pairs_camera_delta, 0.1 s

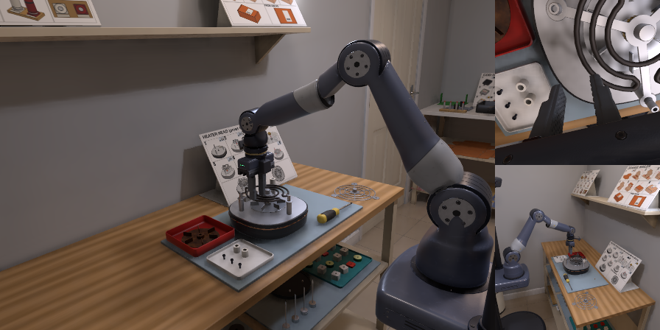R 30 87 1073, 5 94 33, 71 -26 66, 30. Base. Camera 571, -5 -95 -31

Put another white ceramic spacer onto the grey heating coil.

position x=-15 y=+30 z=-36 rotation rx=-0.2 ry=+0.0 rz=+0.1 | base forward=+0 left=+0 turn_left=+0.0
